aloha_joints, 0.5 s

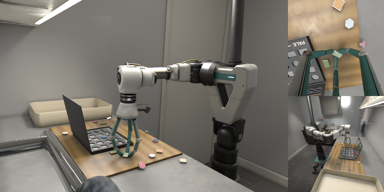R joints 92 31 -86 108 87 -93 29, 579 -55 862, 0 0 -100, 68 73 0, 17, tips 0 -15 199, 13 7 199, -14 7 199. Torso joints 274. Base. Camera 968 600 1228, -57 -80 -18, -82 57 4
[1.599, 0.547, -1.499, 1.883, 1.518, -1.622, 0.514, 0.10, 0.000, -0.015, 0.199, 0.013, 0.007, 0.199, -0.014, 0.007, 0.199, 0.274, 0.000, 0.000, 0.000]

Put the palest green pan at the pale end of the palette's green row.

[1.644, 0.670, -1.483, 1.981, 1.567, -1.640, 0.158, 0.02, 0.000, -0.011, 0.197, 0.004, 0.004, 0.196, -0.006, 0.004, 0.197, 0.273, 0.000, 0.000, 0.000]
